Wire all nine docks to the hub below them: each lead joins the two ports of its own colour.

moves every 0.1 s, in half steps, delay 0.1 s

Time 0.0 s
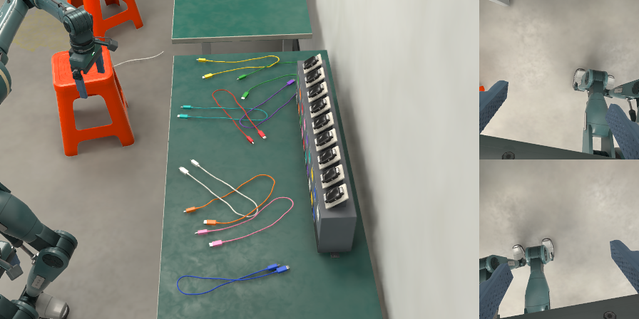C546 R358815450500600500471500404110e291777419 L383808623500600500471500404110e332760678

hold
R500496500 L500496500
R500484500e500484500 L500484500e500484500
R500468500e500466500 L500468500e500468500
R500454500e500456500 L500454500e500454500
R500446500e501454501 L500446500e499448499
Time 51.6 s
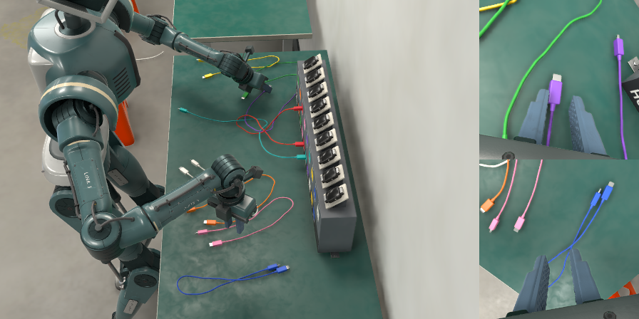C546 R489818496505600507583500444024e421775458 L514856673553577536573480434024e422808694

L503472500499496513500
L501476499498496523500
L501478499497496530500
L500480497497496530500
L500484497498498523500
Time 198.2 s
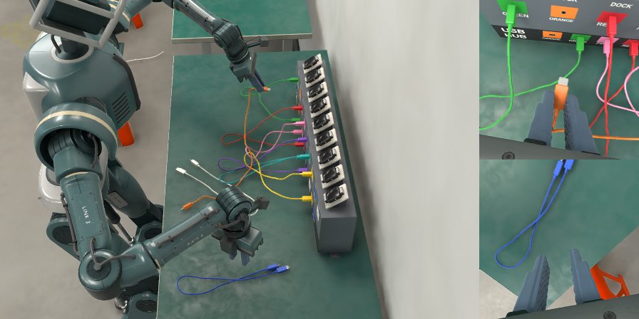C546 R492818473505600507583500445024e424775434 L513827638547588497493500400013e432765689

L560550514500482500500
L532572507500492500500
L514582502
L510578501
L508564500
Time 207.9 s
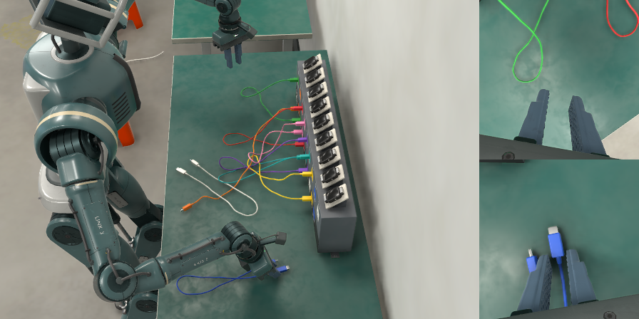C546 R516858491545588516531501405018e425801448 L487819657506600493420500441024e418758695

hold
R501500501
R500500500500500500482
hold
R500500500
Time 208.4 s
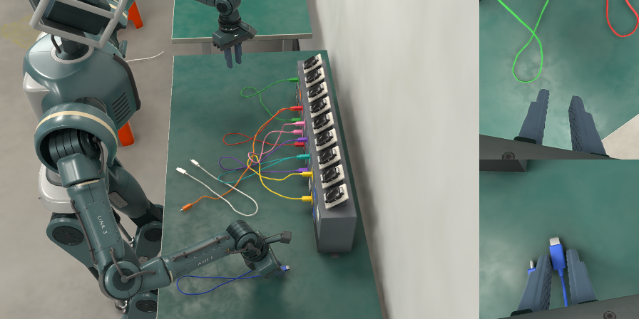C546 R518858491545588516531501405014e426801448 L487819657506600493420500441024e418758695

hold
hold
hold
R500482500
R500462500
R497434503
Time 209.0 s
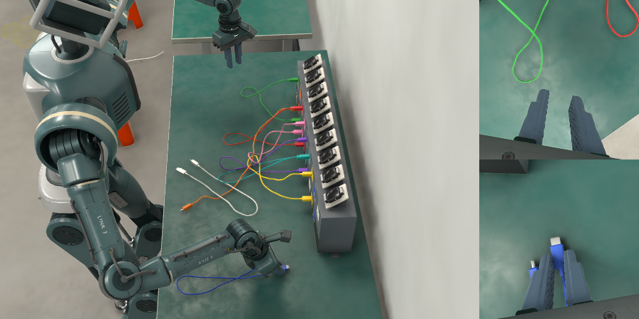C546 R518854491545588516531501405013e426800447 L487819657505600493420500441024e418758695

R491416510500502500500
R480404525497506500500
R471402538499508501500
R467406551500512500500
R471410560500514500500
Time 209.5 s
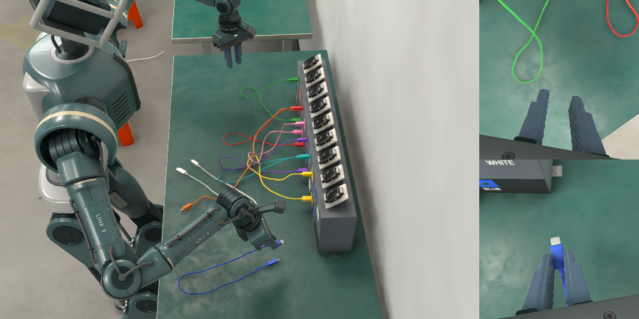C546 R512830499546588513525501403013e429795445 L487819658505600493420500441024e418758695

R481420572500514500500
R496434580500516500500
R513462576500516500500
R525488568500514500500
R543514566500514500500
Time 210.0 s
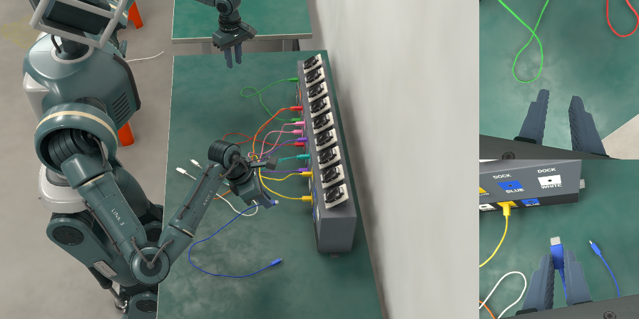C546 R512817518547588506512501401013e445799459 L487819658505600493420500441024e418758695

R560534568500514500500
R563554562500512500500
R555568547501510499500e521516551
R537578525501506499500e502518528
R523582510e488520513
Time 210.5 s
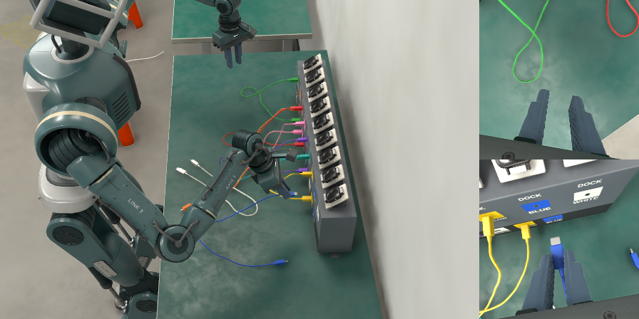C546 R526831532547588501502500400013e453804475 L487819658505600493420500441024e418758695

R514584502
R511578499
R507566501
R506548500
R503526500
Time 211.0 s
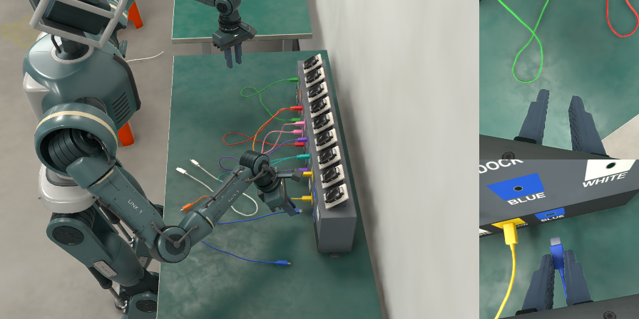C546 R528849532547588501502501400013e450809477 L487819658506600493420500441024e418758695

hold
hold
hold
hold
R511496499501500501500
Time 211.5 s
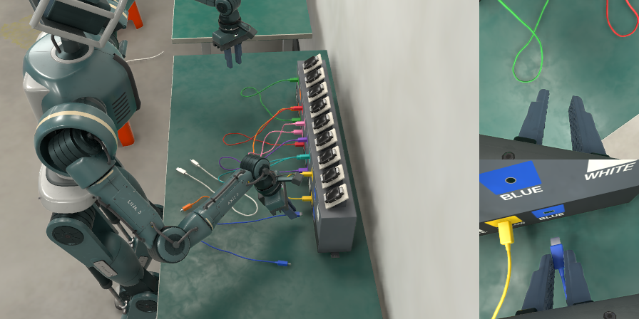C546 R529850532547588502502501400013e450809478 L487819658506600493420500441024e418758695

R524494500
R533494502
R530498503
R523500502
R514502499
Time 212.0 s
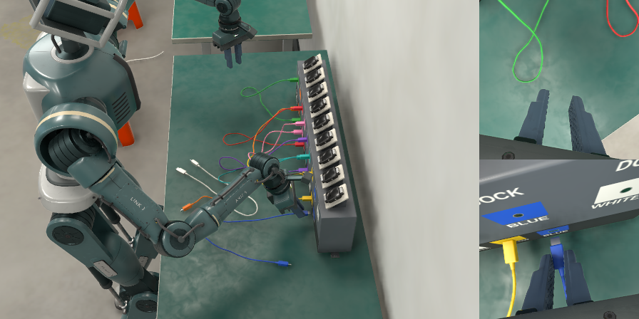C546 R535849532547588502502501400013e453807481 L487819658506600493420500441024e418758695

R510504498
R510504501
R513500501
R514500499
R514500499
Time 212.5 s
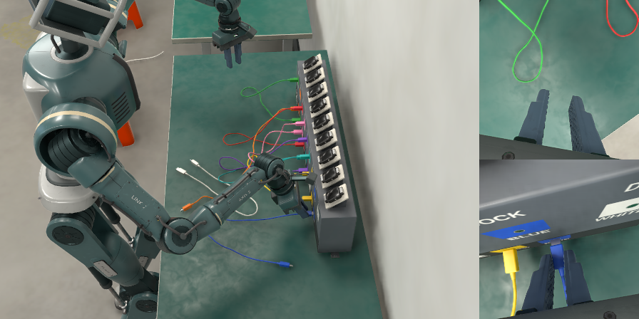C546 R537850532546589502502501400013e454807482 L487819657506600493420501441024e418758695

R511500499
hold
hold
R516500501
R524498500
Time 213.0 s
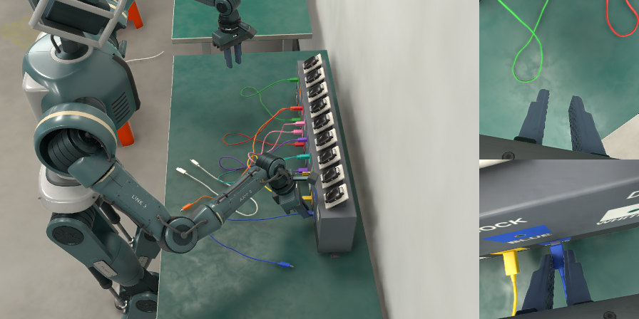C546 R538850532546589502502501400013e455806483 L487819657506600493420501441024e418758695

R528498501501502499500
R530498500
R530498500501500496500 L503502500
R527498500
R514498499501500496500
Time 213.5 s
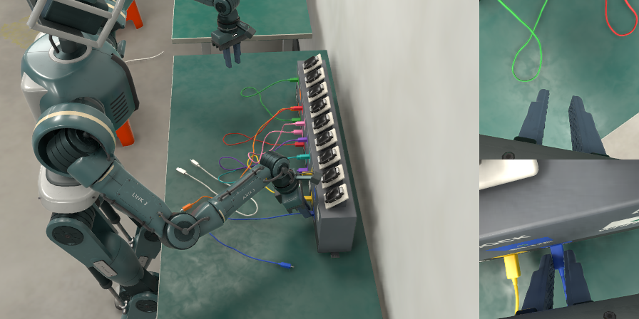C546 R538850533543590502501501400013e456806485 L487818657506600493420501441024e418758695

R503498500501500499500
R501498499
hold
hold
hold
